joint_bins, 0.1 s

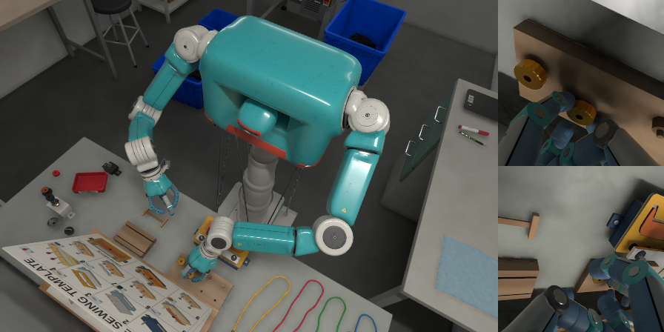R joints 24 28 -25 117 50 -93 -15, 413 -140 964, 20 42 -89, 38 80 46, 0, tips 0 24 85, 18 0 123, 0 30 123, -18 0 123. L joints 55 21 -69 82 37 -63 49, 528 26 886, 45 -22 -87, -79 37 -50, 0, tips 0 -23 85, 16 0 128, 0 -18 123, -16 0 127. Torso joints 554. Base. Camera 680 231 1855, -51 -22 -83, -49 87 8

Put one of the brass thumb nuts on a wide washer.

128 128 128 128 128 128 128 0 128 128 128 128 128 128 128 128 128 128 128 128 129 129 129 132 128 125 129 0 128 128 128 128 128 128 128 128 128 128 128 128 128 128 128 128
